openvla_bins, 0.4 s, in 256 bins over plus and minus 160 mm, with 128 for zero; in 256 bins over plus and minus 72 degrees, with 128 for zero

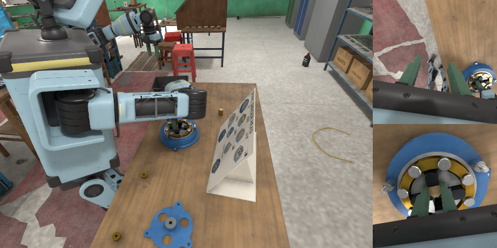R -58 10 1099, 6 79 62, 17 -62 77, 21. L -194 -412 1234, 6 79 61, 79 34 -51, 50. Base. Camera 745, -6 -78 -62

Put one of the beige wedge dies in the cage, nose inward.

128 128 129 129 128 128 84 128 128 128 128 128 128 116 128 128 128
